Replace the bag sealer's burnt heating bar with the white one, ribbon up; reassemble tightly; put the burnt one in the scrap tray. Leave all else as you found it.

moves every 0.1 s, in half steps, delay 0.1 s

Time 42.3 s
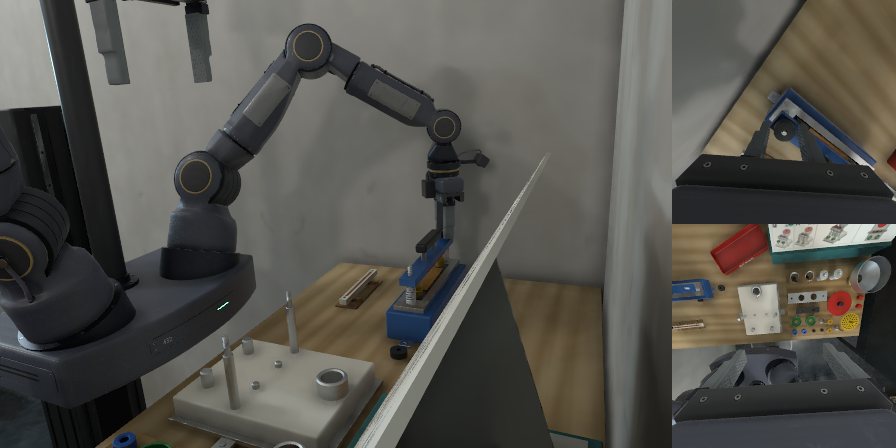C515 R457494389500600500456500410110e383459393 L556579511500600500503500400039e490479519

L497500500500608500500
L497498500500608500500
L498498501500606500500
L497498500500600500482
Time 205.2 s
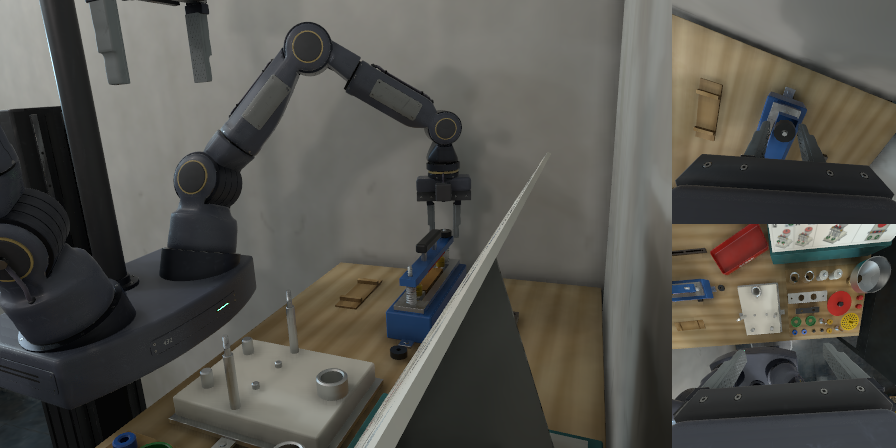C515 R457494389500600500456500410110e383459393 L556580511500600500599500489039e490478512

L500498500500392500500
L498498501500392500500
L497498500500402500482
L497498500502440499500
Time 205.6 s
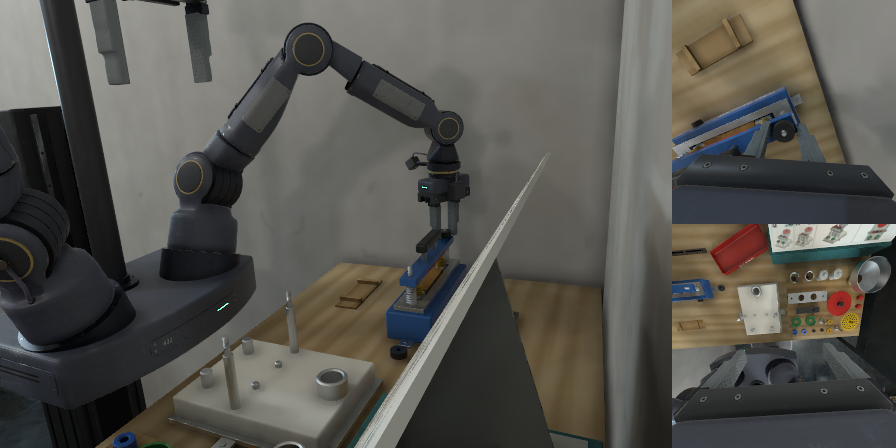C515 R457494389500600500456500410110e383459393 L556580511499600500577500564039e490479506

hold
hold
hold
hold
L497498500500506500500
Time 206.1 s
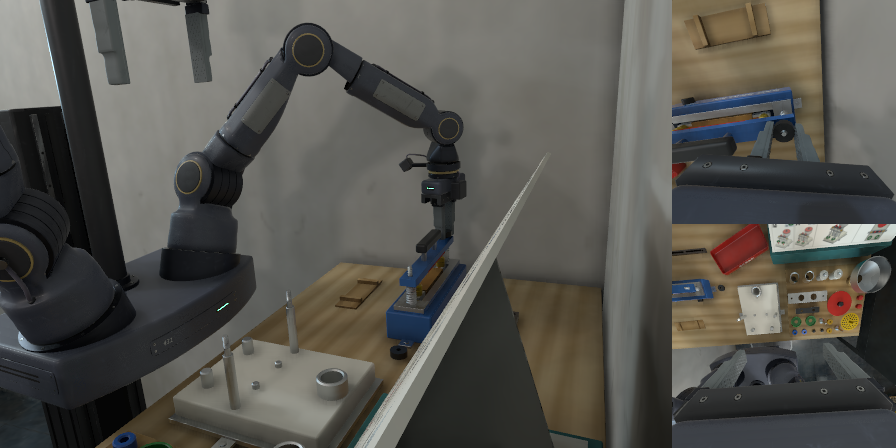C515 R457494389500600500456500410110e383459393 L556580511500600501565499576029e490479503

L497498500498542501490
L497500500498582501500
L497500500498602501500
L497500500498604501500
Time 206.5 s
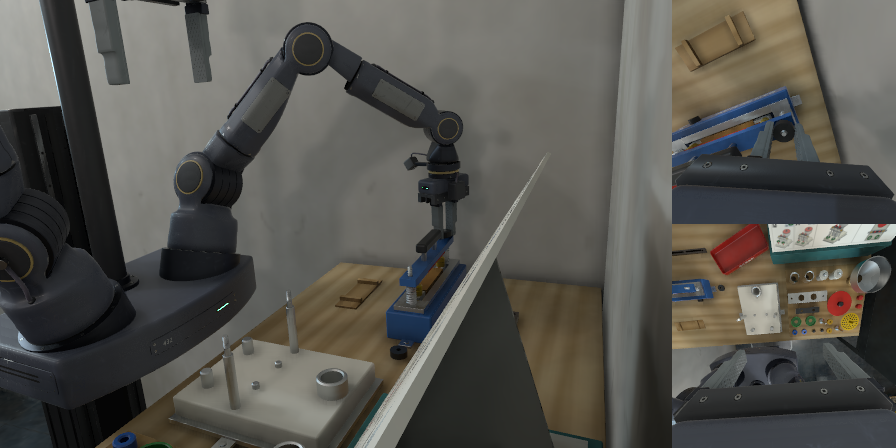C515 R457494389500600500456500410110e383459393 L556580511500600501585500552028e490479506

L497500500500604500500
L497500500500604500500
L497500500498604501500
L497500500498606501500
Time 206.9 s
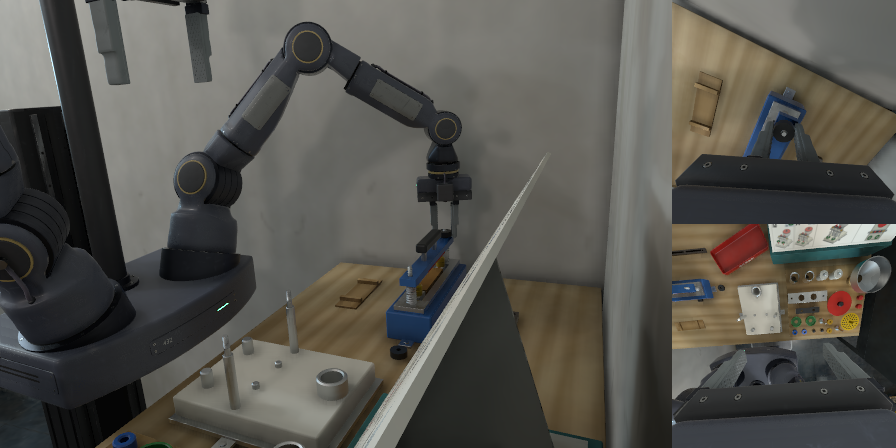C515 R457494389500600500456500410110e383459393 L556580511501600500597500478028e490478512

L497500500500606500500
L497500500500604500500
L497500500500604500500
L497500500500600500500
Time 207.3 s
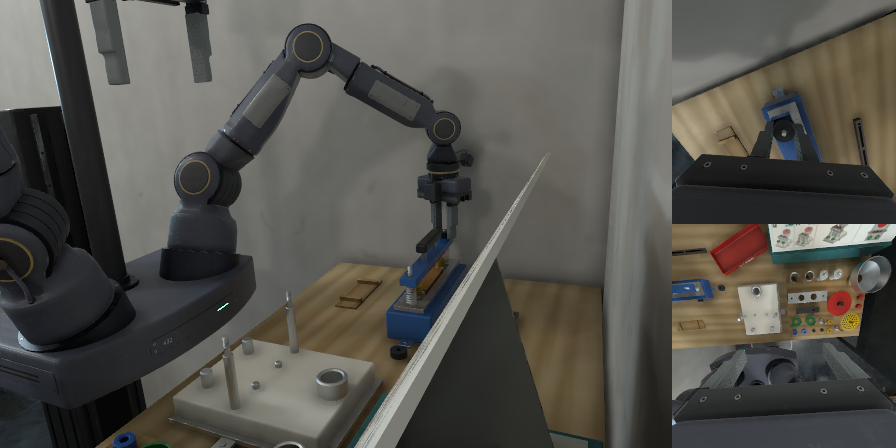C515 R457494389500600500456500410110e383459393 L556580511500600500553500415028e490479518

L497500500500584500500
L497500500500562500500
L497498500500552500500
L497498500500550500500
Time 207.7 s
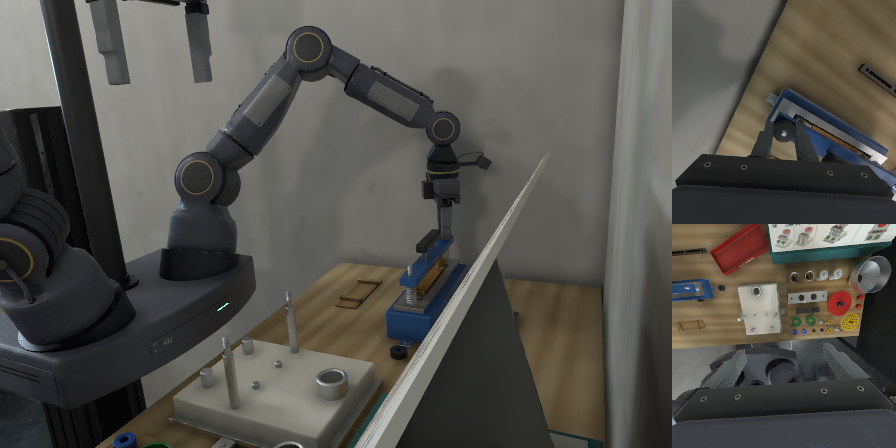C515 R457494389500600500456500410110e383459393 L556580511500600500493500400028e490480522

L497498500500552500500
L497498500500550500500
L497498500500532500500
hold
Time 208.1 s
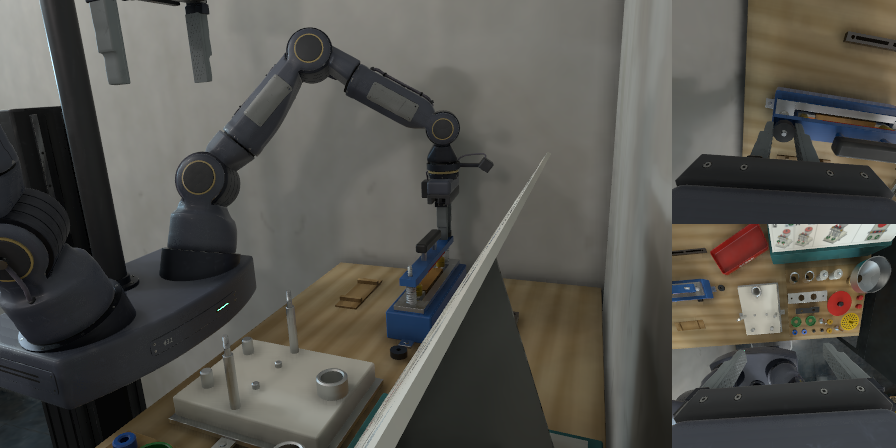C515 R457494389500600500456500410110e383459393 L556580511500600500455500411028e490481525

hold
L497498500500502500516
hold
hold
hold
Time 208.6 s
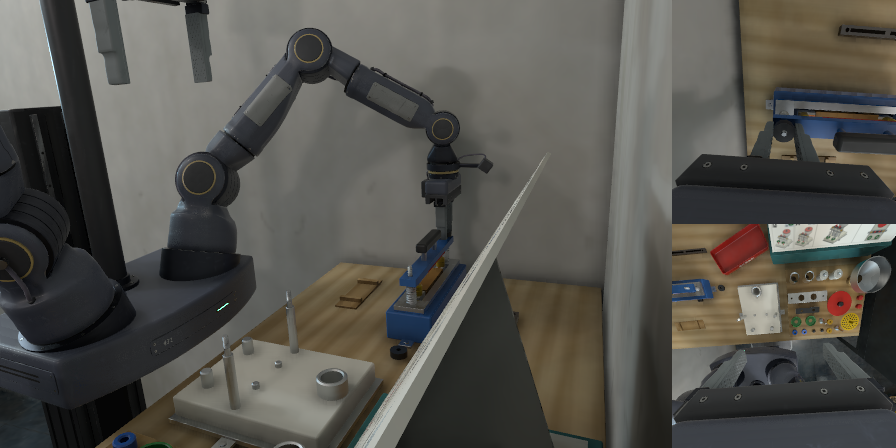C515 R457494389500600500456500410110e383459393 L556580511500600500453500412028e490481525

hold
hold
L499496498
L497478500
L496458495500496500500
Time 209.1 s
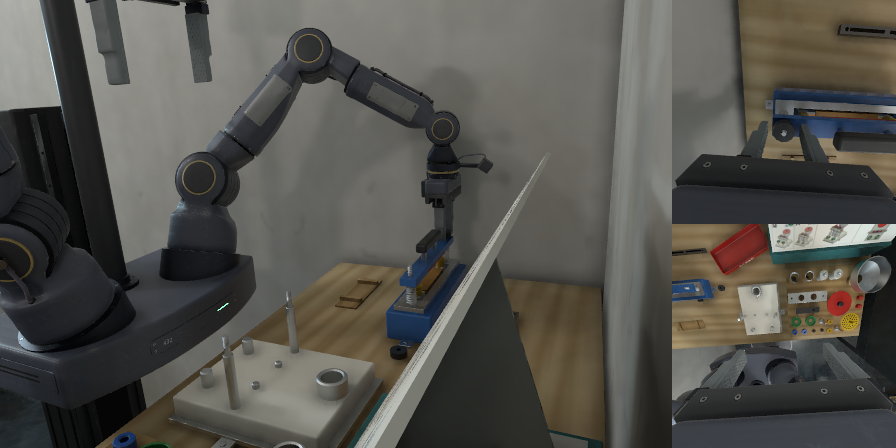C515 R457494389500600500456500410110e383459393 L556580511500600500453500412044e490481525

L485444471500482500500
L471444444500464500500
L459454423500450500500
L453472412500442500500
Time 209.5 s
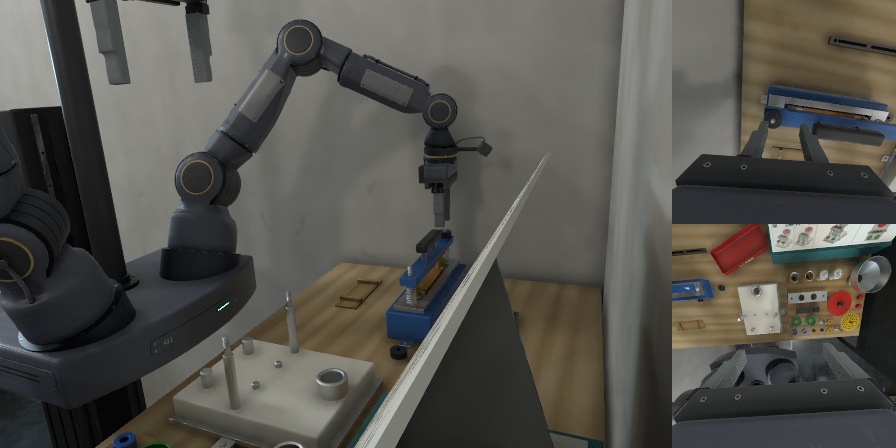C515 R457494389500600500456500410110e383459393 L553570505500600499465499406044e485476523

L452488408500440500500e484484467
L452496405500438500500e488488466
L452502405500436500500
L452510405500436500500
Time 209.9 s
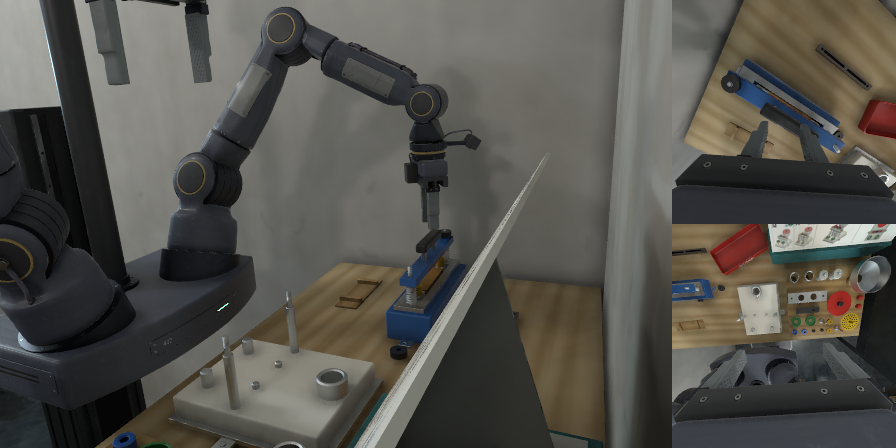C515 R457494389500600500456500410110e383460393 L543566485500600500509500400044e480471515

L451518406500438500500
L452524408500438500500
L455534411498440501500
L456542412498442501500
